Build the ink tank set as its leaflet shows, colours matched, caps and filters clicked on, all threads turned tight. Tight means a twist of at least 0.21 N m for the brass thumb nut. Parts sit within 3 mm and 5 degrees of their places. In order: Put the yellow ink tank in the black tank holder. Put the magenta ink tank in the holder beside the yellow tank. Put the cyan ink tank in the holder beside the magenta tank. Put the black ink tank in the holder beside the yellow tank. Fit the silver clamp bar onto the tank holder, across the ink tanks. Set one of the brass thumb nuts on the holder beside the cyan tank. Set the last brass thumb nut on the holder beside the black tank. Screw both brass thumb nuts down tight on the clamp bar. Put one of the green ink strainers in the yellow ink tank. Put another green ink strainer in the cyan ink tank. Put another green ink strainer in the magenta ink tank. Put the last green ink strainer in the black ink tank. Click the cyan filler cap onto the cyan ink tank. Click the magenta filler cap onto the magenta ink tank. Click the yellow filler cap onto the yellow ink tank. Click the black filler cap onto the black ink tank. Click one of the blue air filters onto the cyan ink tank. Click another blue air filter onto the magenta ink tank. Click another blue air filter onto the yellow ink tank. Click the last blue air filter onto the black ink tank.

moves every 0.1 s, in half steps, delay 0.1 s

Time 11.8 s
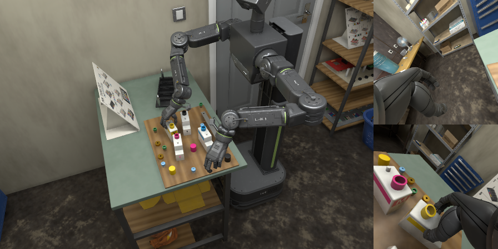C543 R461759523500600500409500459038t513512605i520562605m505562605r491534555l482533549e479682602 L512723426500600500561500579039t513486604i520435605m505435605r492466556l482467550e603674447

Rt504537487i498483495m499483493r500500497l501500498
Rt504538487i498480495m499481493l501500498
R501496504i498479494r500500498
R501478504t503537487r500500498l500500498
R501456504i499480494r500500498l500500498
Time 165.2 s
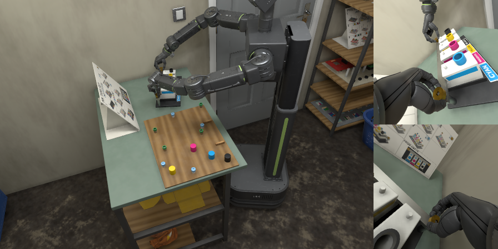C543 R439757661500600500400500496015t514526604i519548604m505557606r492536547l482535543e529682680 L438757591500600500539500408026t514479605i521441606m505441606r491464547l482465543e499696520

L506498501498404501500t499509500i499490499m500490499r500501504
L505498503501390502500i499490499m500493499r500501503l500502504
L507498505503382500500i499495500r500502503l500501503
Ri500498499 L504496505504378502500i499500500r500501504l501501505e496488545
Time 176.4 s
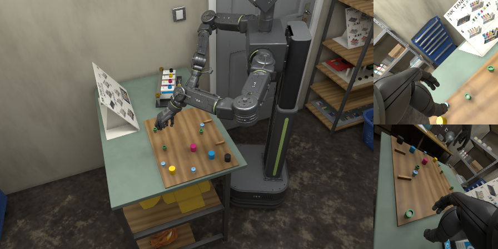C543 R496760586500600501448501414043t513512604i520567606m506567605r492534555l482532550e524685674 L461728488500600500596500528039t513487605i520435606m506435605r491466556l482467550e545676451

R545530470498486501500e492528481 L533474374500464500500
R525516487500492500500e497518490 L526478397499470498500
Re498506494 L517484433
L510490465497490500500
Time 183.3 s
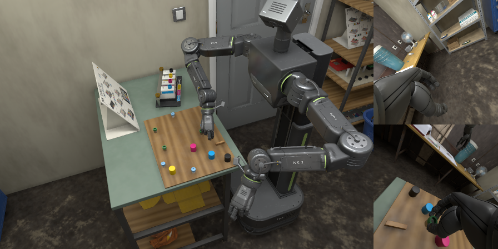C543 R512756498500600500495500400013t512524604i520548605m506550605r492536547l482535543e495684588 L530724376500600500560500580039t513487605i520435606m506435605r491466556l482467550e621677399

R390476571500536500500
R380474584500538500500
R382476596500538500500e529468582
R385476603500538500500e532470582
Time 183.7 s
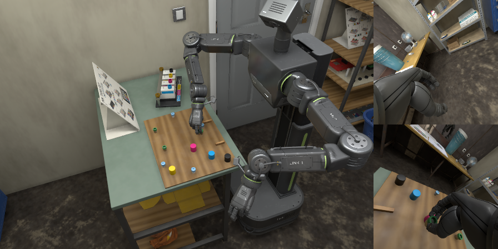C543 R497753507500600500478500402013t513524604i520548605m506550605r492536547l482535543e497680599 L530724376500600500560500580039t513487605i520435606m506435605r491466556l482467550e621677399

R393476612498536501500e539470582 Le497498500
R398478619501536502500
R405478626501536502500
R411478631501536502500
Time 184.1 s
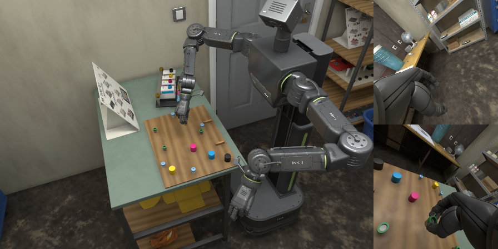C543 R480750523500600500460500408013t513524604i520548605m506550605r492536547l482535543e503675612 L530724376500600500560500580039t513487605i520435606m506435605r491466556l482467550e621677399

R421478636500534500500
R429478640500534500500
R437480643500534500500e562496568 Le497502500
R444478645500534500500
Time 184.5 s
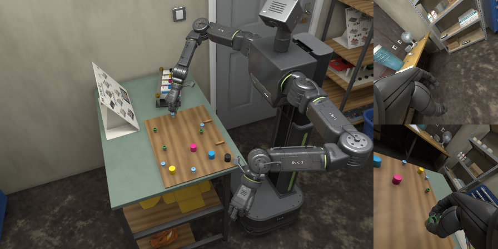C543 R467747544500600500444500417013t513524604i520548605m506550605r492536547l482535543e512674624 L530724376500600500560500580039t513487605i520435606m506435605r491466556l482467550e621677399

R456480651500534500500
R470478652500536500500
R486478655501538502500
R500476656503538500500
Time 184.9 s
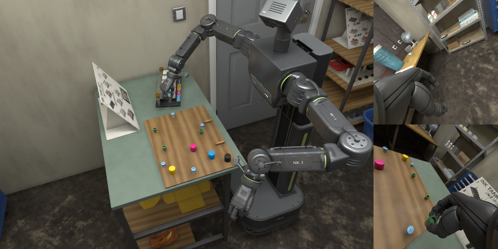C543 R459743566500600499430500429013t513524604i520548605m506550605r492536547l482535543e523675635 L530724376500600500560500580039t513487605i520435606m506435605r491466556l482467550e621677399

R511478657503542500500
R521482657502544499500
R530488655500548500500
R531494653500550500500e603532534
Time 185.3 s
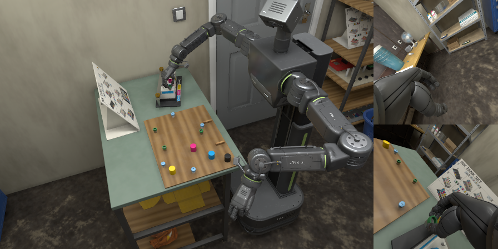C543 R459740590500600500416500446013t513524604i520548605m506550605r492536547l482535543e538678644 L530724377500600500560500580039t513487605i520435606m506435605r491466556l482467550e621677399

R519498654500550500500e582528523
R503500654502550499500t500513497i498493497m499494498e558522514
R481500649502548499500e528514505
R466502640502546499500
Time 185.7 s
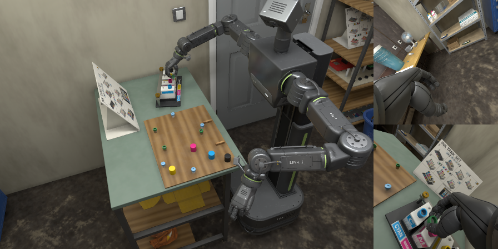C543 R462739613500600499405500469013t513524604i520548605m505550605r492536547l482535543e553683648 L530723377500600500560500580039t513487605i520435606m506435605r491466556l482467550e621677399

R464514616503538500500
R471524587503528500500
R482524554
R492514528501508502500
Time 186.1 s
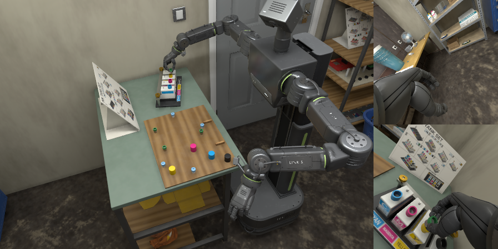C543 R457741633501600499400501490013t512524605i520547605m505550605r492536547l482535543e552683648 L530724377500600500560500580039t513487605i520435606m506435605r491466556l482467550e621677399

hold
hold
hold
hold
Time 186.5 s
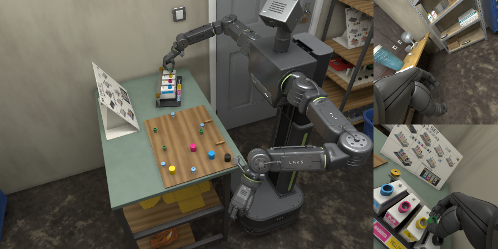C543 R456743636500600500400500494013t512524605i520547605m505550605r492536547l482535543e551683648 L530724377500600500560500580039t513487605i520435606m506435605r491466556l482467550e621677399

hold
hold
R502498496
hold
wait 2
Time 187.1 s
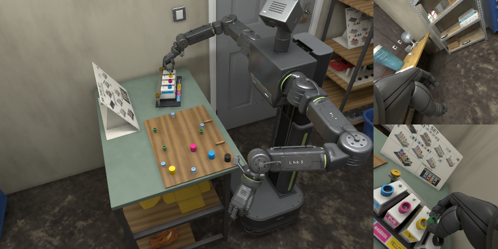C543 R456743636500600500400500494013t512524605i520547605m505550605r492536547l482535543e551682648 L530724377500600500560500580039t513487605i520435606m506435605r491466556l482467550e621677399

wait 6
R503502495
R504504492
R504512492
R503516495
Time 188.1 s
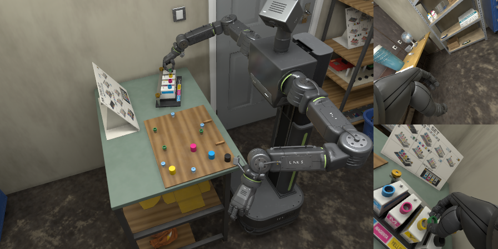C543 R456744635500600500400500494013t512524605i520547605m505550605r492536547l482535543e551682648 L530724377500600500560500580039t513487605i520435606m506435605r491466556l482467550e621677399

R503522497
R503522500
R503520500
R503518500
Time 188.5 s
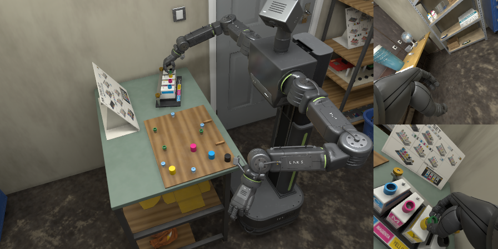C543 R456747634500600500400500494013t512524605i520547605m505550605r492536547l482535543e550682648 L530724377500600500560500580039t513487605i520435606m506435605r491466556l482467550e621677399

R503514500
hold
R502504499
hold
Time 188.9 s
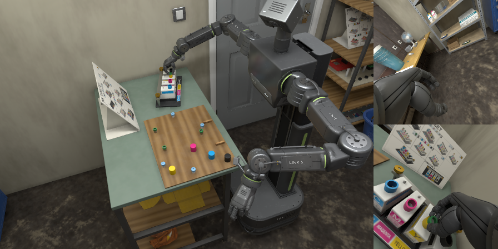C543 R456749634500600500400500494013t512524605i520548605m505551605r492536547l482535543e550682648 L530724377500600500560500580039t513487605i520435606m506435605r491466556l482467550e621677399

hold
hold
R501500502t500507498i500497499m500497499
Rt500501500i500500501m500500501
R501498502t500499500i500501500m500501500
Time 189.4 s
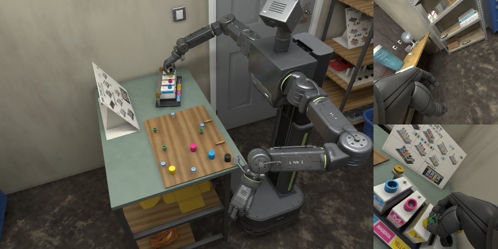C543 R456749634500600500400500494013t512524605i520548605m505550605r492536547l482535543e550682648 L530724377500600500560500580039t513487605i520435606m506435605r491466556l482467550e621677399

R501496502t500499500i500502500m500502500
R501490502t500498500i500502499m500503500
R503478497t500498500i500503500m500503500
R502462480500498500500t500493500i500511500m500509500r500499503l500499503
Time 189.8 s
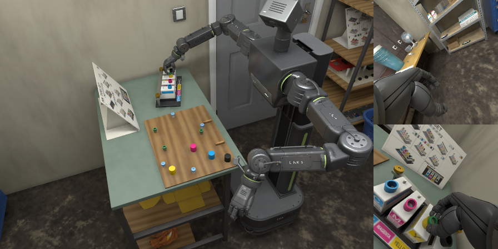C543 R456749634500600500400500494017t512522605i520550605m505553606r492536547l482535543e550682648 L530724377500600500560500580039t513487605i520435606m506435605r491466556l482467550e621677399

R500452456500494500500t500488499i500516500m500514499l500499502
R500462419500486500500t500491500r500499506l501498505
R499480386500480500500t500496500i500508500r500499504l500500503
R497496362500476500500r500500503
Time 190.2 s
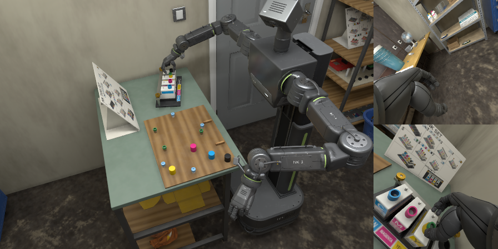C543 R456743629500600500400500491041t512512604i520564605m505565605r492535550l482534545e550682648 L530723377500600500560500580039t513487605i520435606m506435605r491466556l482467550e621677399

R498506351500476500500r500500502l500500501
R497508346500476500500l500500501
R499512345498476501500r500500502
R497514346498474501500l500500501
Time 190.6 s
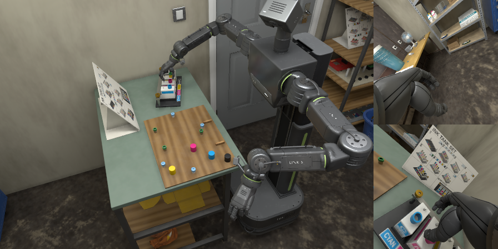C543 R455743608500600501402500479043t512511605i520567605m505567605r492534554l482534548e543679646 L530724377500600500560500580039t513487605i520435606m506435605r491466556l482467550e621677399

R498520348497474500500r500499501
R498524348497474500500
R498526348497474500500l501499501e403490437
R498528348500474500500e403492427
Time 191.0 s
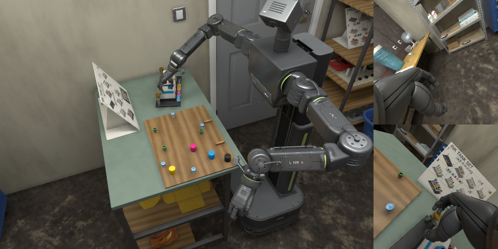C543 R454746584500600500406500466043t512511605i520567605m505568605r492534555l482534549e530677639 L530724377500600500560500580039t513487605i520435606m506435605r491466556l482467550e621677399

R500528349500474500500e404494419
R500530349500474500500e406500412 L503500500
R500530349498476501500e411504402
R497530349498476501500e419512396 Le497500500
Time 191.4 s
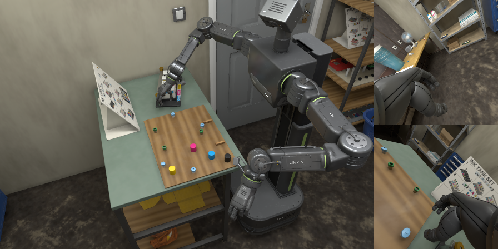C543 R454751561501600500411501454043t512511605i520567605m505568605r492533556l482533550e515676628 L530724376500600500560500580039t513487605i520435606m506435605r491466556l482467550e621677399

R500530349498476501500e425514391
R497528349498476501500
R500528349498474501500
R497528349498476501500
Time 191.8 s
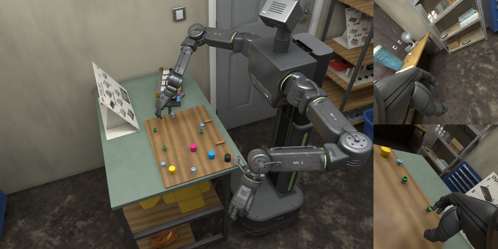C543 R453755538500600500418501443043t512511605i520567605m505568605r492533556l482533550e503678611 L530724376500600500560500580039t513487605i520435606m506435605r491466556l482467550e621677399

R498528351498476501500
R496528352498476501500e465524368
R497528359498476501500e474522366
R497528380498480501500
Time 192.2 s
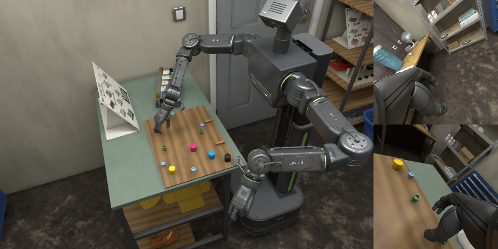C543 R453760514501600500426501432043t512511605i520567605m505568605r492533556l482533550e495682592 L530724376500600500560500580039t513487605i520435606m506435605r491466556l482467550e621677399

R499526408498484501500
R500518443
hold
hold
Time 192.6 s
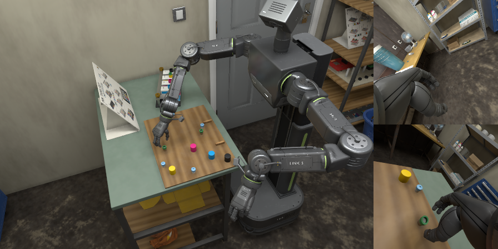C543 R452765498501600500433501426043t512511605i520567605m505568605r492533555l482533550e494685576 L530724376500600500560500580039t513487605i520435606m506435605r491466556l482467550e621677399

R500500500
hold
hold
hold
hold
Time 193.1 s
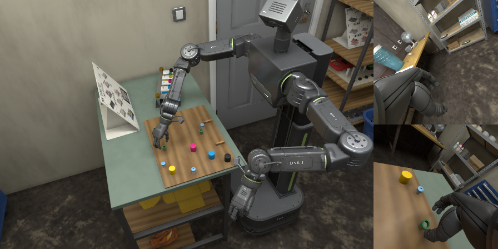C543 R452765496500600500434500425043t512511605i520567605m505568605r492533555l482533550e494686575 L530724376500600500560500580039t513487605i520435606m506435605r491466556l482467550e621677399

R501498504
R501498507
hold
hold
hold
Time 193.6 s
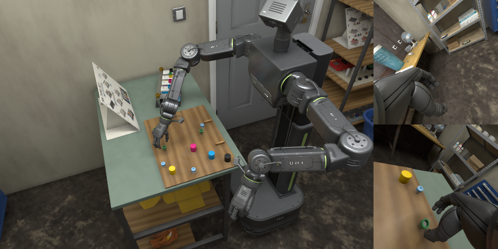C543 R452765497500600500434500425043t512511605i520567605m505568605r492533555l482533550e494686575 L530724376500600500560500580039t513487605i520435606m506435605r491466556l482467550e621677399

hold
R502514506t501505500i500495500m501496501
R505530509
R505538509t500505500i500495500m500495500
R505536506t500505500i500495500m500494500
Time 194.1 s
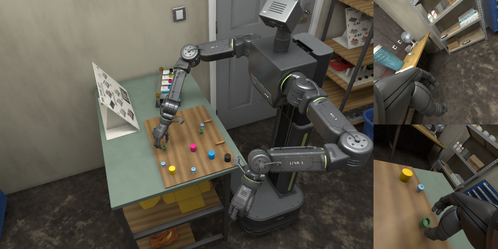C543 R452768497500600500434500425036t513515605i520563605m506564606r492533556l482533550e494687576 L530724376500600500560500580039t513487605i520435606m506435605r491466556l482467550e621677399

R504524505t500504500i500495500m500494500
Rt500504500i500495500m500495500
Rt500505500i500495500m500494500
R501500502t500505500i500495500m500494500
